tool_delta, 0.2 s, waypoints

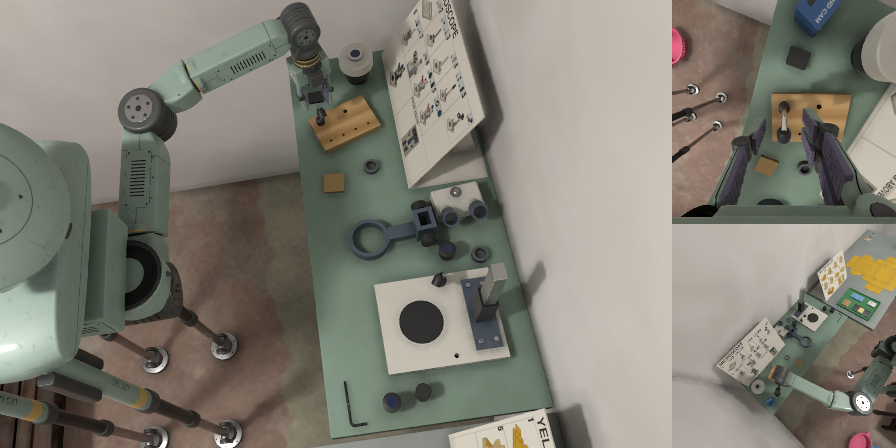R -165 1175 878, 0 100 0, 90 0 44, 46. Base. Camera 1295, -9 90 42, 100 10 0

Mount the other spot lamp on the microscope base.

R499500532501500500500 B500500500
